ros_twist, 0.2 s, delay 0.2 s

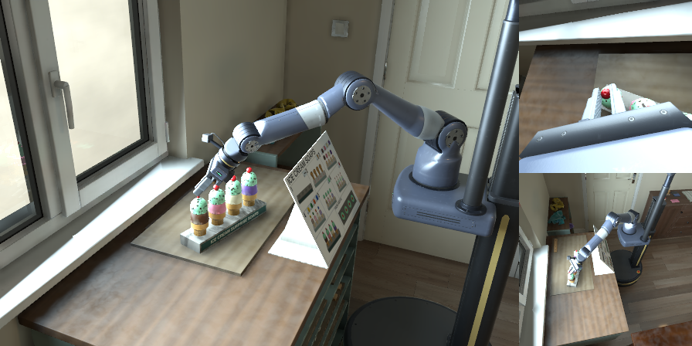R 694 463 201, 60 22 -77, 35 -94 0, 18. Base. Camera 26 1608 900, 34 -83 -44, -92 -39 2

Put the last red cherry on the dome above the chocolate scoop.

twist: {linear: {x: -0.001, y: 0.001, z: -0.039}, angular: {x: 0.00, y: 0.00, z: 0.00}}
gripper: {position: 0.016}
cmd_vel: {linear: {x: 0.000, y: 0.000}, angular: {z: 0.00}}
